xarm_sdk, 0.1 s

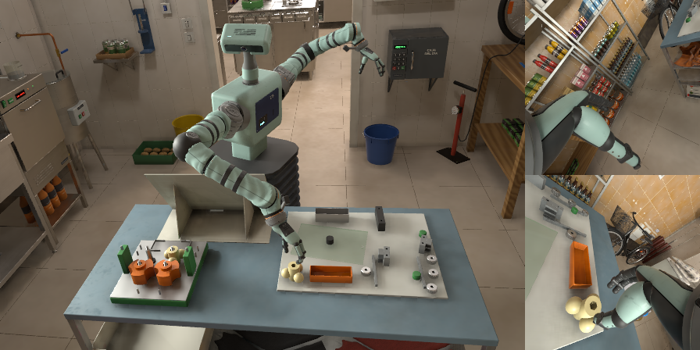R 471 -536 105, 0 0 -100, 93 -36 0, 46, tips 13 10 105, 20 68 106, 5 69 105. L 360 471 330, 0 0 -100, -100 0 0, 81, tips 13 10 103, 18 -89 104, 3 -89 105. Base. Camera 957 -1378 1003, -47 70 -53, 85 51 -9
right.set_servo_cartesian([471.3, -535.5, 104.9, -179.8, 0.1, 69.1])
right.set_gripper_position(488)
right.move_thumb(12.6, 9.7, 104.6)
right.move_index(20.3, 68.5, 105.5)
right.move_middle(5.4, 68.7, 105.2)
left.set_servo_cartesian([359.6, 471.0, 329.7, -179.8, -0.1, -90.0])
left.set_gripper_position(850)
left.move_thumb(12.7, 10.3, 103.3)
left.move_index(17.8, -89.0, 104.3)
left.move_middle(3.4, -89.5, 105.3)
base.move(0.0, 0.0, 0.0)

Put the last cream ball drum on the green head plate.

right.set_servo_cartesian([471.5, -536.1, 99.3, -179.8, 0.1, 69.0])
right.set_gripper_position(491)
right.move_thumb(12.5, 9.1, 104.6)
right.move_index(20.3, 68.6, 105.5)
right.move_middle(5.4, 69.6, 105.2)
left.set_servo_cartesian([359.6, 471.1, 329.7, -179.7, -0.1, -90.0])
left.move_thumb(12.7, 10.2, 103.3)
base.move(-0.1, 0.0, 0.0)
